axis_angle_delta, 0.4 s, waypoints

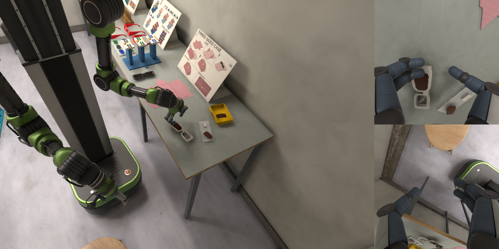R 574 -47 98, 6 9 -99, -82 -56 -10, 67, tips 0 -43 145, 12 42 146, -12 41 146. L 312 436 26, -3 11 -99, -7 99 11, 42, tips 0 30 130, 12 -29 131, -12 -29 131. Base. Camera 961 -68 949, -48 44 -76, 59 80 8

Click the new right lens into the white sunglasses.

right position: 0.0 0.1 0.0; rotation: 0.50 0.86 -0.08 0.2; gripper: 6.8; thumb: 0.0 -0.1 0.0; index: 0.0 0.0 0.0; middle: 0.0 0.1 0.0
left position: 0.3 -0.2 0.7; gripper: 4.3; thumb: 0.0 0.0 0.0; index: 0.0 0.0 0.0; middle: 0.0 0.0 0.0
base: 0.0 0.0 -0.1
